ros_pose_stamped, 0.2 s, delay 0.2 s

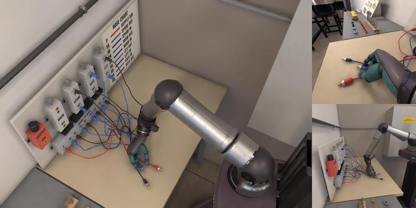R 467 -58 15, -43 43 -79, 71 70 -1, 13, tips 15 27 125, 15 67 126, 7 43 74, -10 40 66, -21 39 59. Base. Camera 245 507 1280, 16 -57 -80, -96 -27 0
pose: {position: {x: 0.4666, y: -0.0578, z: 0.0146}, orientation: {x: -0.367, y: -0.872, z: -0.122, w: 0.301}}
gripper: {position: 0.0128}
thumb: {thumb_x: 0.0154, thumb_y: 0.0272, thumb_z: 0.1250}
index: {index_x: 0.0148, index_y: 0.0666, index_z: 0.1256}
middle: {middle_x: 0.0065, middle_y: 0.0434, middle_z: 0.0739}
ring: {ring_x: -0.0096, ring_y: 0.0398, ring_z: 0.0657}
little: {little_x: -0.0213, little_y: 0.0388, little_z: 0.0593}
base: {forward: 0.0000, left: 0.0000, turn_left: 0.000}

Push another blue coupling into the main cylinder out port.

pose: {position: {x: 0.4718, y: -0.0539, z: 0.0132}, orientation: {x: -0.366, y: -0.872, z: -0.123, w: 0.300}}
gripper: {position: 0.0000}
thumb: {thumb_x: 0.0151, thumb_y: 0.0362, thumb_z: 0.1245}
index: {index_x: 0.0160, index_y: 0.0578, index_z: 0.1258}
middle: {middle_x: 0.0057, middle_y: 0.0434, middle_z: 0.0735}
ring: {ring_x: -0.0097, ring_y: 0.0398, ring_z: 0.0658}
little: {little_x: -0.0212, little_y: 0.0389, little_z: 0.0596}
